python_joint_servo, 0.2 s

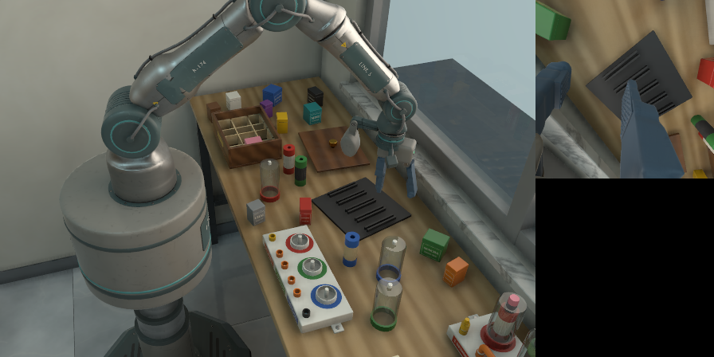R joints -1 45 93 0 42 -60, 625 14 137, -1 0 -100, -88 48 1, 65. Torso joints 217. Base. Camera 249 -1014 1000, 6 78 -62, 100 -9 -1
arm.servo_j([-0.023, 0.788, 1.625, -0.002, 0.737, -1.041])
arm.gripper.move(0.065)
torso.move(0.217)
base.move(0.000, 0.000, 0.000)

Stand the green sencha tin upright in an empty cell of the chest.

arm.servo_j([0.044, 0.869, 1.456, -0.008, 0.819, -1.010])
